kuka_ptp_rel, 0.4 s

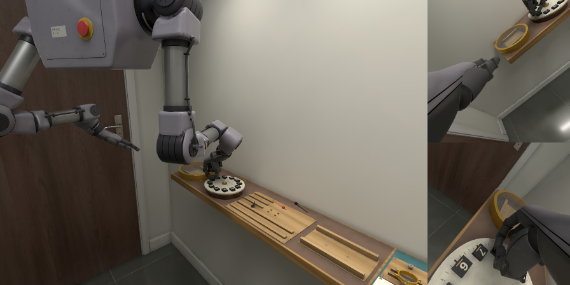R joints -13 2 104 35 -73 -64, 342 -188 34, 0 0 -100, 50 86 0, 0, tips 14 42 107, 21 49 109, 5 45 63, -12 43 56, -28 40 51. L joints -40 10 131 27 -58 -33, 241 239 108, 1 0 -100, -82 57 -1, 29, tips 56 -104 75, 30 -143 96, 5 -153 102, -20 -145 97, -44 -123 85. Torso joints 660. Base. Camera -526 -542 466, 89 35 -28, 37 -93 0

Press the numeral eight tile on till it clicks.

R: PTP_REL {A1 1.19, A2 -0.21, A3 -3.98, A4 0.38, A5 2.25, A6 -1.75}
R: GRIP(0.6)
R: SET_thumb({thumb_x 0.1, thumb_y -2.7, thumb_z 1.1})
R: SET_index({index_x 0.0, index_y 3.1, index_z 2.0})
L: PTP_REL {A1 0.01, A2 0.19, A3 0.01, A4 0.05, A5 0.05, A6 0.14}
L: GRIP(28.8)
